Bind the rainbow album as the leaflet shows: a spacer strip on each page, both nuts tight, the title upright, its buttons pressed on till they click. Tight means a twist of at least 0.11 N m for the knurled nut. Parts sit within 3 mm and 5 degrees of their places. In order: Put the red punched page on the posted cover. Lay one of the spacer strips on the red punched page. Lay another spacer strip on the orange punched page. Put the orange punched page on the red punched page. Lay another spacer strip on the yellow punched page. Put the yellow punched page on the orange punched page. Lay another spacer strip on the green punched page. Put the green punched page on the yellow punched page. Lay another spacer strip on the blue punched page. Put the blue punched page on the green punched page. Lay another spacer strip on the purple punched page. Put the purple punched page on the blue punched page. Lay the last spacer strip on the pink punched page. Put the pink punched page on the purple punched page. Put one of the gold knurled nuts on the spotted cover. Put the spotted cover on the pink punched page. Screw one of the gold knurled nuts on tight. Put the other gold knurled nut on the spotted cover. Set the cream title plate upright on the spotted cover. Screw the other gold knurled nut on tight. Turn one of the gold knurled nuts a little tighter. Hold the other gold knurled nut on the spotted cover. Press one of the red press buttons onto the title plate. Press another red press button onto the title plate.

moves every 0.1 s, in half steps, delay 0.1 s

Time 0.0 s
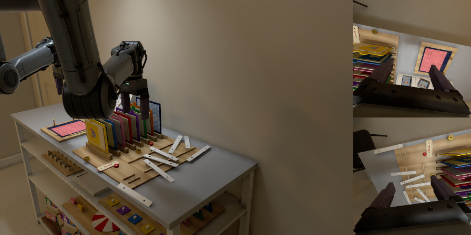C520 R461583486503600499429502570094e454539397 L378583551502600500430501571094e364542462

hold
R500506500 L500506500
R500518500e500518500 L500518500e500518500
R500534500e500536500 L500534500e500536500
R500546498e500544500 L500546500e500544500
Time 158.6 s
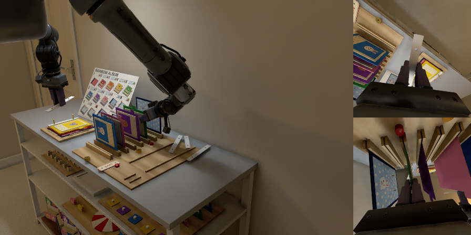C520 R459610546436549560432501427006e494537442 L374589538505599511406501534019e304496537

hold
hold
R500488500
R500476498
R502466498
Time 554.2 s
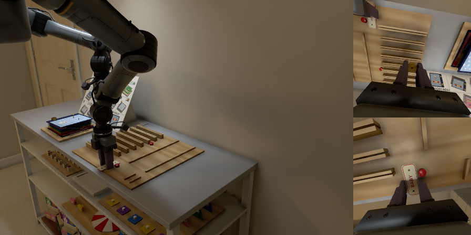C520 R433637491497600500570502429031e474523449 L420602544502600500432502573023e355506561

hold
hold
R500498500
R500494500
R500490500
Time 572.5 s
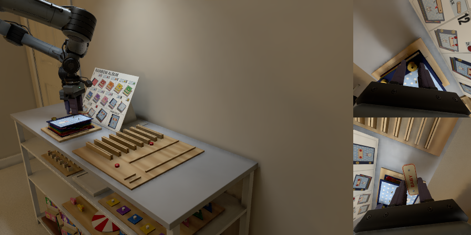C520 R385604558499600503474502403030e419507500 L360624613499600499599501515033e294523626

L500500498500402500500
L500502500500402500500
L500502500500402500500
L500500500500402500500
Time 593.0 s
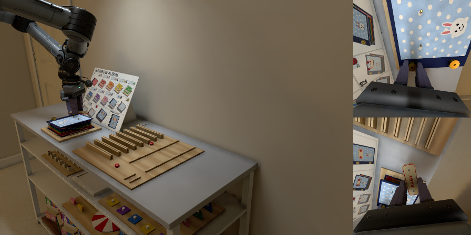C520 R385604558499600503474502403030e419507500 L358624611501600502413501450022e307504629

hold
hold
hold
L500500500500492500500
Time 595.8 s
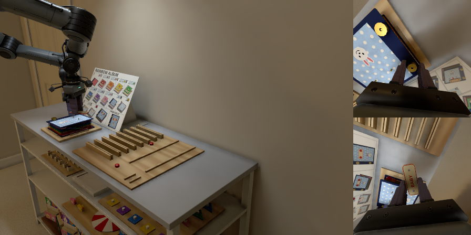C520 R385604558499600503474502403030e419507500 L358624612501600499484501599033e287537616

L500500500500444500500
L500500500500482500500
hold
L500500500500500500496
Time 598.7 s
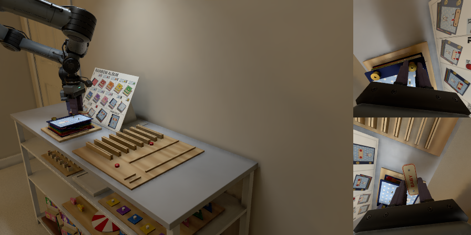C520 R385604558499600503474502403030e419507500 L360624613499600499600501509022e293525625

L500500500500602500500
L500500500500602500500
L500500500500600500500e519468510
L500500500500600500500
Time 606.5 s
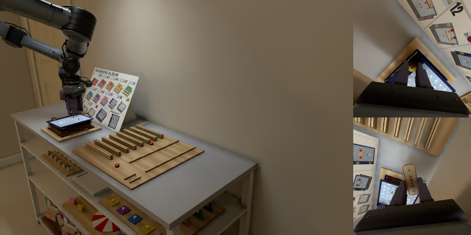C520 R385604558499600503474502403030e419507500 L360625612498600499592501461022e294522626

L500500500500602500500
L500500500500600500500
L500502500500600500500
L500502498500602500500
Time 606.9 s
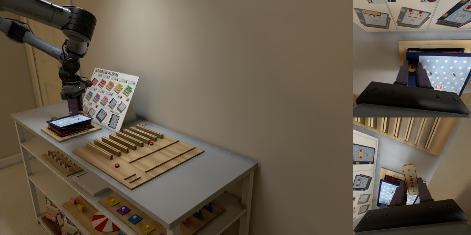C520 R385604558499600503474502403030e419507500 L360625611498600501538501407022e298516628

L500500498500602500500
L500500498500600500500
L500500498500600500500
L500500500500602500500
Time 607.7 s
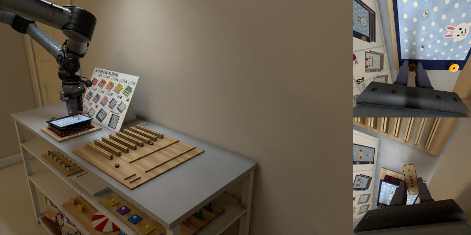C520 R385604558499600503474502403030e419507500 L358625611501600502414501450022e306504628

hold
hold
L500500500500500500515
L500500500500500500511
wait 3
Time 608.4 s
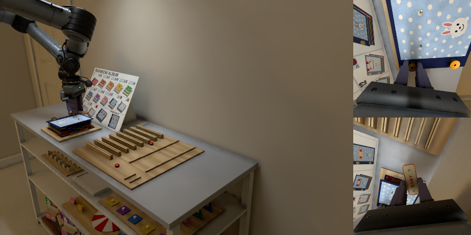C520 R385604558499600503474502403030e419507500 L358625611501600502413501451033e306504628

hold
L500500500500476500500
L500500500500434500500
L500500500500408500500
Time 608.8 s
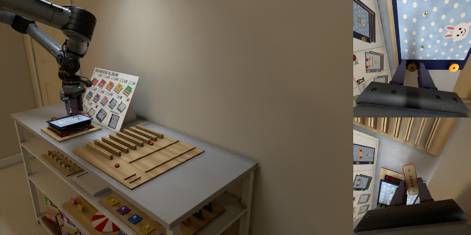C520 R385604558499600503474502403030e419507500 L359625611500600502427501431033e305506629

L500500500500400500500
L500500500500398500500
L498500500500400500500
L500500500500400500500
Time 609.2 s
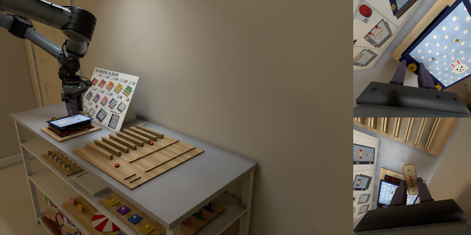C520 R385604558499600503474502403030e419507500 L359625611499600501497501400033e300513629

L500502500500398500500
L500500500500398500500
L500500500500400500500e490520495
L502500500500400500500
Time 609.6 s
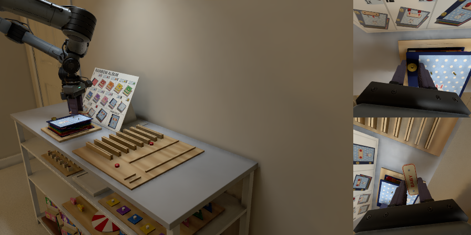C520 R385604558499600503474502403030e419507500 L360625612498600500568501427033e296519628

L502500500500398500500
L500502500500398500500
L500502500500400502500
L500500500500400500500
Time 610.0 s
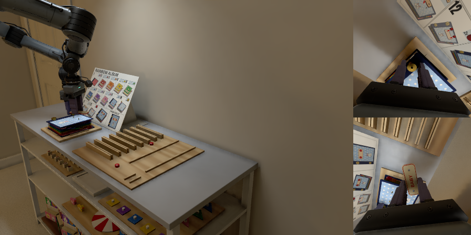C520 R385604558499600503474502403030e419507500 L360625612498600499600502497033e293524625

L500500500502400500500
L498500500500400500500
L502500498500398500500
L502500500500398500500
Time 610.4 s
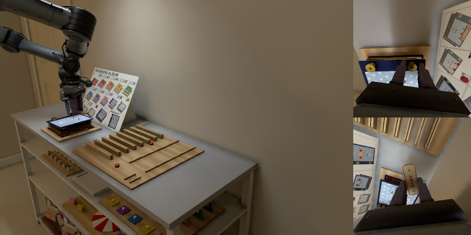C520 R385604558499600503474502403030e419507500 L359625613500600498579501561033e290529623

L500500500500400500500
L500502500500400500500
L500502500500400500500
L500500500500398500500
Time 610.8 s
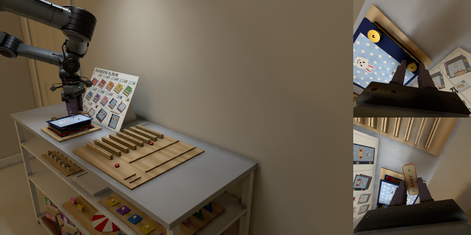C520 R385604558499600503474502403030e419507500 L358625613501600499503501600033e288535617

L498500500500398500500
L498500500500422500500
L500500500500464500500
hold
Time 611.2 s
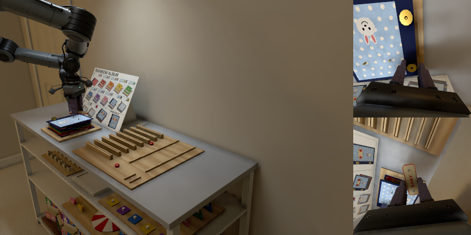C520 R385604558499600503474502403030e419507500 L358625612502600499451501587033e286539614

hold
L500500500500502500496
hold
hold
hold
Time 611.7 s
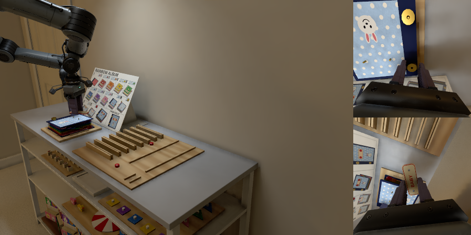C520 R385604558499600503474502403030e419507500 L358625612502600499450501587030e286539614

L500500500500500500496
hold
L500500500500500500496
hold
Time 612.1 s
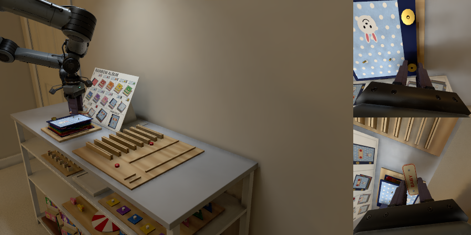C520 R385604558499600503474502403030e419507500 L358625612502600499450501587022e286539614

L500500500500500500496
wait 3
L500500500500530500500
L500500500500558500500
L500500500500566500500
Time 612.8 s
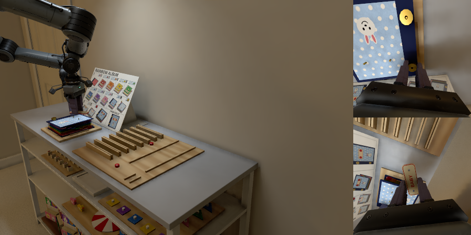C520 R385604558499600503474502403030e419507500 L358625613501600499465501594022e286538615

L500500500500566500500e510480519
L500500500500566500500
L500500500500568500500
L500500500500568500500
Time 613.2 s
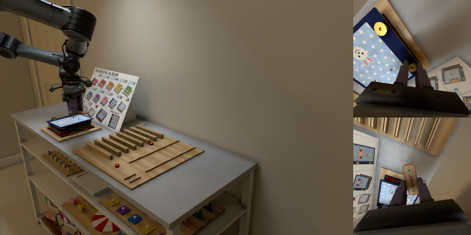C520 R385604558499600503474502403030e419507500 L358625613501600498509502600022e288535618

L500500500500566500500
L500500500500566500500
L500500500500568500500
L500500500500568500500
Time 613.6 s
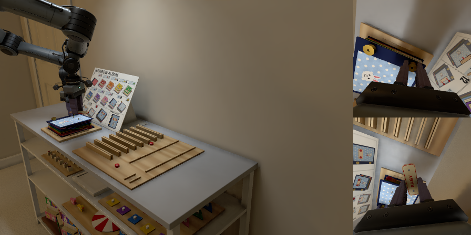C520 R385604558499600503474502403030e419507500 L359625613500600498563502578022e290530622

L500500500500566500500
L500500498500566500500
L500500498500568500500
L500500500500568500500
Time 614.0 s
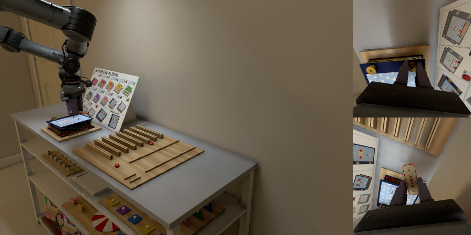C520 R385604558499600503474502403030e419507500 L359625613499600498593501536022e291527624

L500500500500566500500
L500500500500566500500
L500500500500568500500
L500500500500568500500
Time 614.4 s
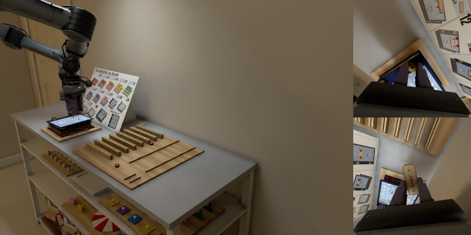C520 R385604558499600503474502403030e419507500 L360625612498600499599501484022e294523626

L500500500500566500500
L500500498500566500500
L500500498500568500500
L500500498500568500500
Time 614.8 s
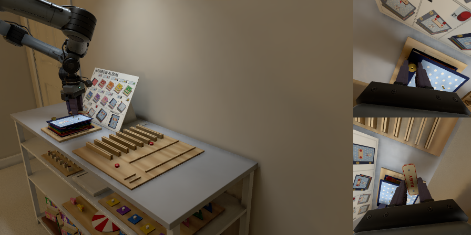C520 R385604558499600503474502403030e419507500 L360625612498600500578501437022e296520627

L500500498500566500500
L500500498500566500500
L500500498500568500500
L500500500500568500500
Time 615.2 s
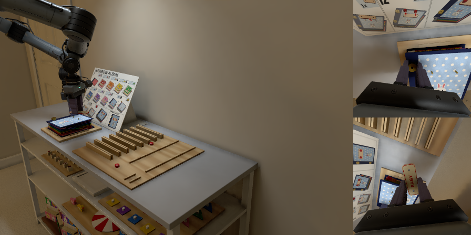C520 R385604558499600503474502403030e419507500 L360625611498600501536501407022e298516628

L500500500500566500500e516476505
L500500500500566500500
L500500500500568500500
L500500500500568500500
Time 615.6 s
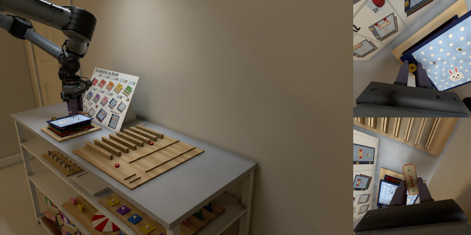C520 R385604558499600503474502403030e419507500 L359625611499600502484501401022e301511629

L500500500500566500500
L500500500500566500500
L500500500500568500500
L500500500500568500500
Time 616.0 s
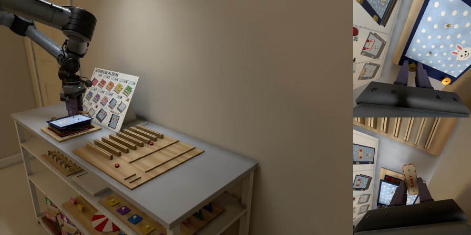C520 R385604558499600503474502403030e419507500 L359625611500600502437501423022e305507629

L500500500500562500500
L500500500500538500500
hold
hold
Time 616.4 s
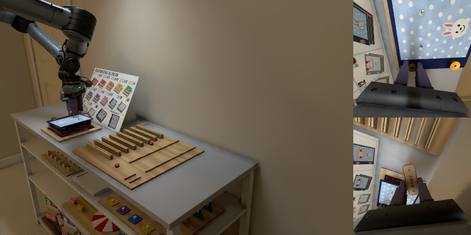C520 R385604558499600503474502403030e419507500 L358625611501600501413501451022e306504628

L500500500500500500515
L500500500500500500511
hold
hold
hold
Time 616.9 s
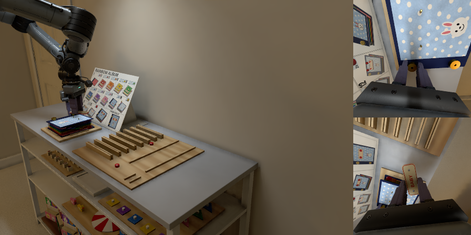C520 R385604558499600503474502403030e419507500 L358625611501600501413501451033e306504628

hold
L500500500500492500500
L500500500500456500500
L500500500500418500500
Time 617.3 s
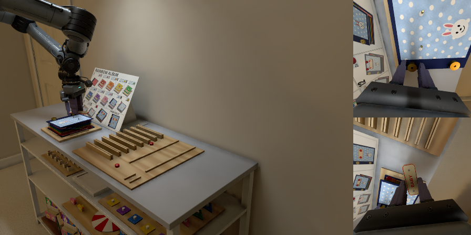C520 R385604558499600503474502403030e419507500 L359625611501600502421502438033e306505629

L500502500500402500500
L500500500500400500500
L500500500500398500500
L500500500500398500500
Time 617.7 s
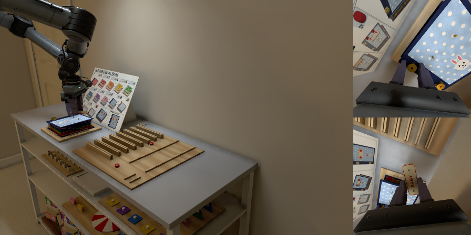C520 R385604558499600503474502403030e419507500 L360625611499600502487501401033e301512629

L500500500500400500500
L500500500500400500500
L500502498500398500500
L500502498500398500500
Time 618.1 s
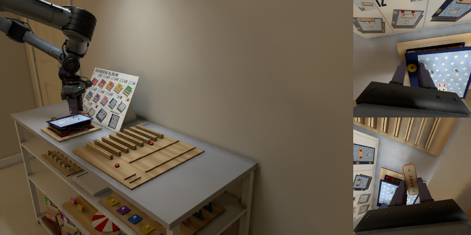C520 R385604558499600503474502403030e419507500 L360625612499600500561501421033e296519628

L500500500500400500500
L500500502500400500500
L500500500500400500500
L500500500500400500500
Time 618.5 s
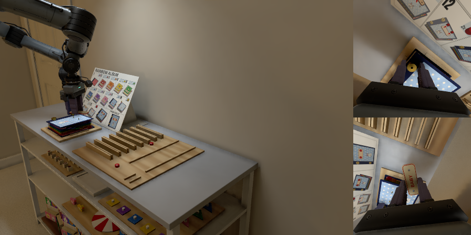C520 R385604558499600503474502403030e419507500 L360625612499600499599501487033e293525625

L500500500500398500500
L500502500500398500500
L500502500500400500500e493518487
L500500500500400500500
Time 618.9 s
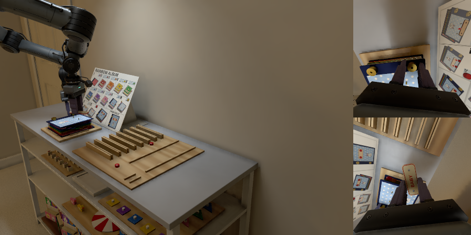C520 R385604558499600503474502403030e419507500 L359625613500600498579501561033e290530622

L502498500500398500500
L500500500500398500500
L500500500500400500500
L500500500500400500500
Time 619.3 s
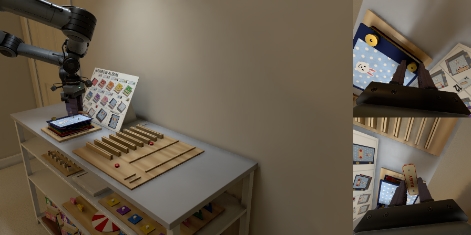C520 R385604558499600503474502403030e419507500 L358625613501600499513501599033e288535618

L500500498500400500500
L500500498500406500500
L500500500500442500500
L500500500500482500500
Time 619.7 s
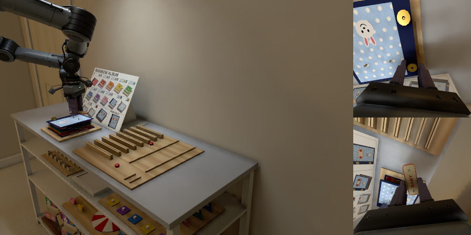C520 R385604558499600503474502403030e419507500 L358625612501600499451501587033e286539614

hold
L500500500500500500496
hold
hold
hold
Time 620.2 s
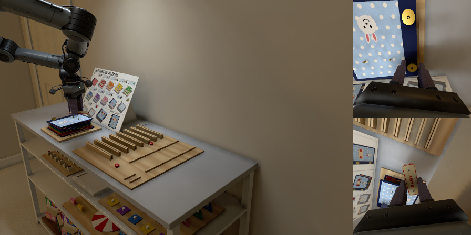C520 R385604558499600503474502403030e419507500 L358625612501600499450501587029e286539614

L500500500500502500496
hold
L500500500500500500496
hold
